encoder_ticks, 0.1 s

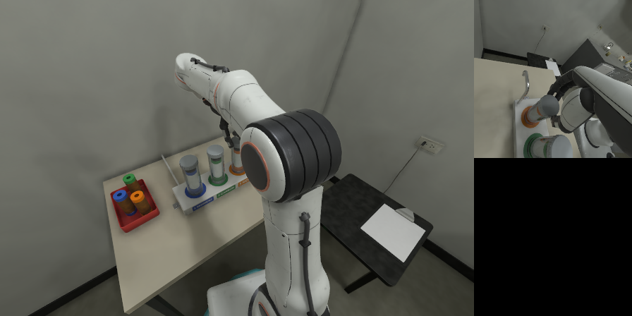R joints -12 12 84 -78 127 74, 557 -30 197, 2 -2 -100, -31 -95 1, 41, tips -1 38 173, 36 101 178, 8 99 177, -14 61 79, -31 60 72. Torso joints 315. Camera 21 133 609, 72 -21 -67, -28 -96 0
1913,2188,3006,1155,3493,2888,41,-1,38,173,36,101,178,8,99,177,-14,61,79,-31,60,72,315

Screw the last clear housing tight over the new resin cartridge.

1922,2203,2982,1150,3522,2863,26,11,53,170,34,92,176,8,91,175,-15,60,80,-31,60,72,315
